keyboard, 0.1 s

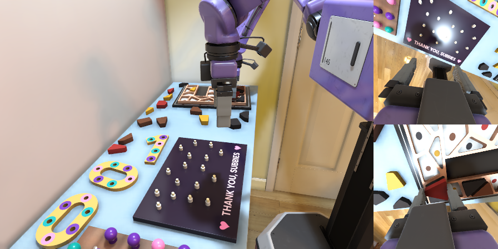R 193 412 1021, 0 100 0, 20 0 98, 54. L 67 240 487, 0 100 0, 5 0 100, 94. Base. Camera 473, -3 49 87, 100 6 0

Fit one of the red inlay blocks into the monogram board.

R> s1 x10
